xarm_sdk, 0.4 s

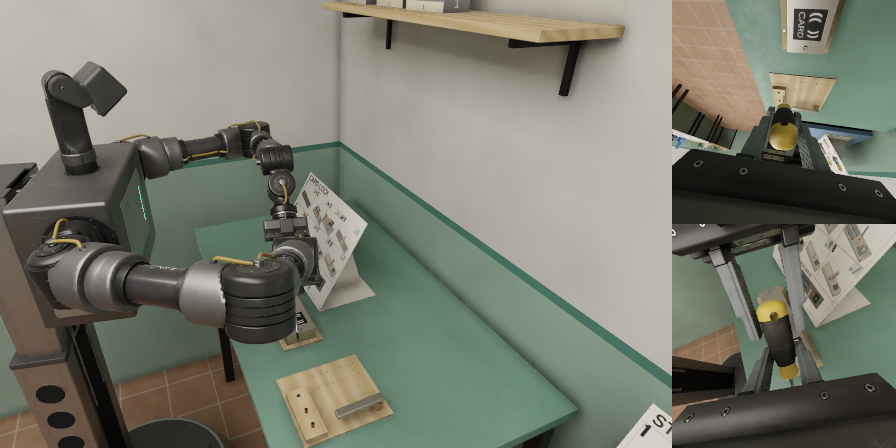R 471 -65 202, 0 70 -71, 100 -1 -1, 31. L 472 -36 232, -1 -67 -74, 100 -1 -1, 39. Base. Camera 369 -992 874, 20 86 -48, 98 -22 1
right.set_servo_cartesian([471.0, -65.0, 201.6, -179.3, -44.7, 89.2])
right.set_gripper_position(239)
left.set_servo_cartesian([472.0, -36.0, 231.7, -179.2, 42.0, 90.2])
left.set_gripper_position(304)
base.move(0.0, 0.0, 0.0)

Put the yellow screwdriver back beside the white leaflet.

right.set_servo_cartesian([470.9, -65.1, 201.8, -179.3, -44.7, 89.3])
right.set_gripper_position(0)
left.set_servo_cartesian([471.8, -33.4, 235.0, -179.3, 42.0, 90.2])
left.set_gripper_position(389)
